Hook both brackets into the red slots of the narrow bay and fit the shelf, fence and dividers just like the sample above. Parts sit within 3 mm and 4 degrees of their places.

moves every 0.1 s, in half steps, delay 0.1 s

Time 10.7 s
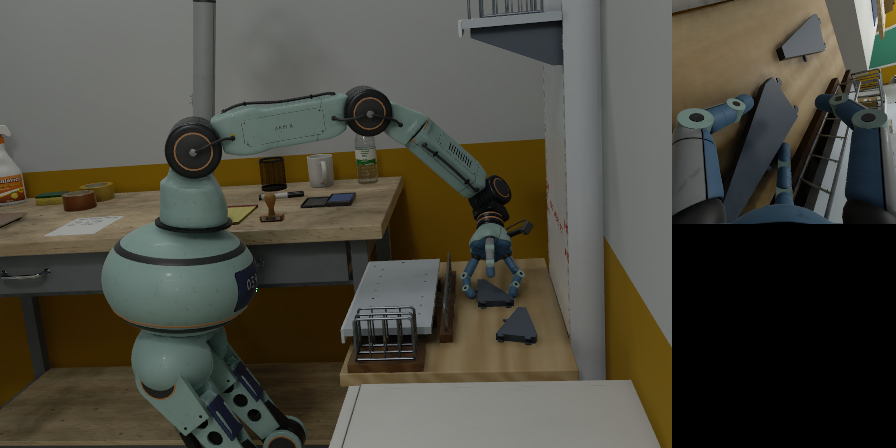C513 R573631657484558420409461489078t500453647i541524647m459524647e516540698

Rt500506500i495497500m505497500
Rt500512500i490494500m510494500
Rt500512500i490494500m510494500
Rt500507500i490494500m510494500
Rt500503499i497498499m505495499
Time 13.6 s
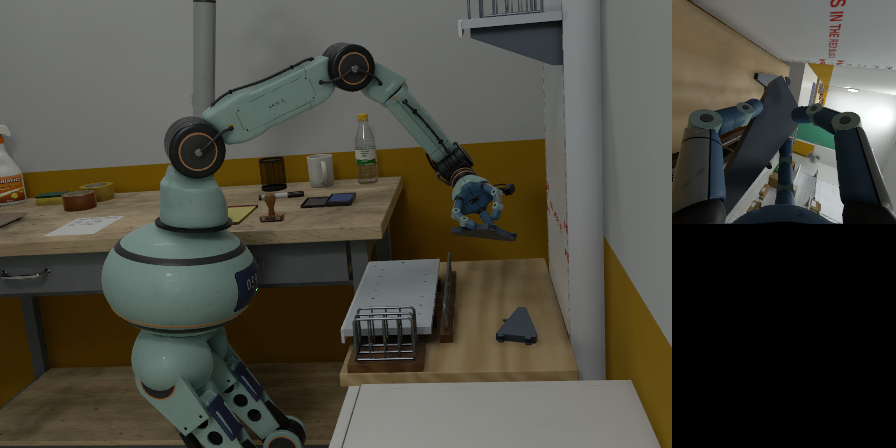C513 R577599676524533409474412461046t500464647i517509642m468521647e507515712

R517474551467454541500
R516478554464456540500m512481494
R515480557464456540500
R515486557461458540500
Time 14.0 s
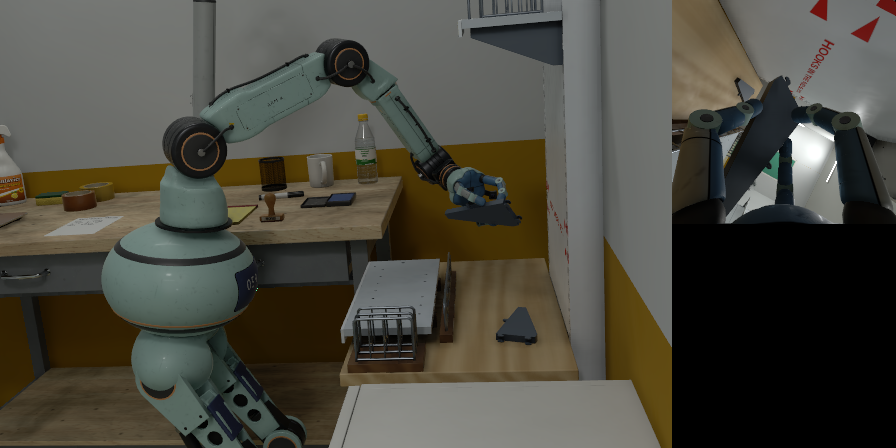C513 R581594686543522412509402480046t500464647i517509642m468521647e504513717

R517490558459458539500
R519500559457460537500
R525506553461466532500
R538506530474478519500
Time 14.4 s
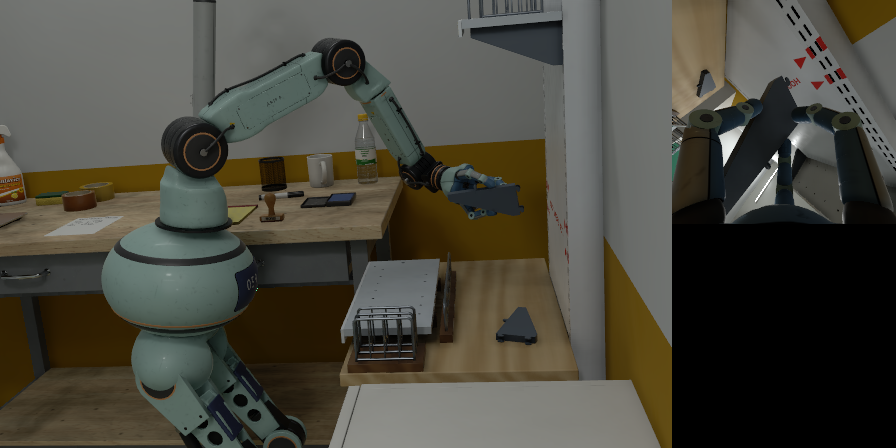C513 R586593699564512424538409517046t500463647i517509642m467520647e503515722

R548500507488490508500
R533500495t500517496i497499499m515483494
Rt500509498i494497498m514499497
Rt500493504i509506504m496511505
